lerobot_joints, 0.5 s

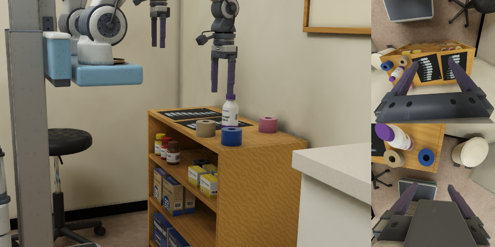R joints -4 27 120 0 34 -1, 648 -161 384, -1 0 -100, 8 -100 0, 80. L joints 11 4 124 0 52 -10, 584 242 507, 0 0 -100, 0 100 0, 80. Torso joints 655. Camera 3 -1406 580, 38 90 -21, 92 -39 1
{"right_j1.pos": -3.7, "right_j2.pos": 27.0, "right_j3.pos": 119.8, "right_j4.pos": 0.1, "right_j5.pos": 33.6, "right_j6.pos": -0.9, "right_grip.pos": 100, "left_j1.pos": 10.5, "left_j2.pos": 3.8, "left_j3.pos": 124.1, "left_j4.pos": -0.1, "left_j5.pos": 52.0, "left_j6.pos": -10.4, "left_grip.pos": 100, "t1.pos": 655.4}

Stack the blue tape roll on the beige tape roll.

{"right_j1.pos": -8.0, "right_j2.pos": 45.7, "right_j3.pos": 107.0, "right_j4.pos": -0.4, "right_j5.pos": 27.3, "right_j6.pos": 0.7, "right_grip.pos": 100, "left_j1.pos": 10.6, "left_j2.pos": 3.8, "left_j3.pos": 124.0, "left_j4.pos": -0.1, "left_j5.pos": 52.1, "left_j6.pos": -10.4, "left_grip.pos": 100, "t1.pos": 655.4}
